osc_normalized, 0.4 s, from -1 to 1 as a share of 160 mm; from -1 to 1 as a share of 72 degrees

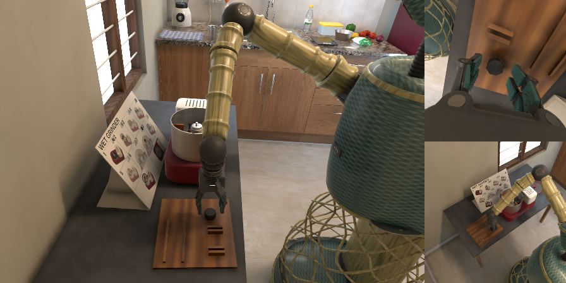R 614 86 63, -1 0 -100, 100 8 -1, 62. Base. Camera 651 792 803, -4 -83 -56, -100 1 5

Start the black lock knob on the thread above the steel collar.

[0.005, -0.005, -0.010, 0.000, 0.000, 0.000, -0.11, 0.000, 0.000, 0.000]
